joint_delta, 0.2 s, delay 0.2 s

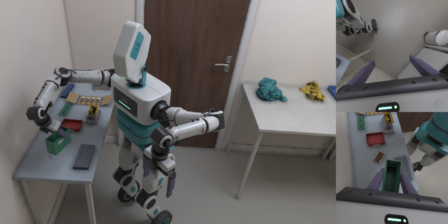R joints 109 13 -112 61 124 -111 20, 462 -155 203, -43 -21 -88, -42 91 -1, 54. L joints 5 118 8 95 120 -99 8, 351 488 313, 0 0 -100, -1 100 0, 128. Torso joints 379. Base. Camera 903 1020 1262, -59 -54 -60, -72 69 7

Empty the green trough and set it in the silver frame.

R499501500499499500499492 L500500500501500500501500 B500500474
